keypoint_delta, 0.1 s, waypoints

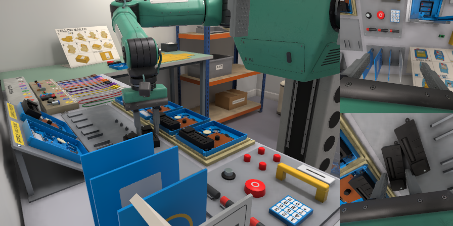R -74 291 609, 0 100 0, -95 0 -31, 38. L 107 14 246, 0 100 0, 47 0 -88, 110. Camera 307, -2 37 93, 100 5 0

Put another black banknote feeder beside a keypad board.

R500500500485499495514499505 L500500500500500500500500500
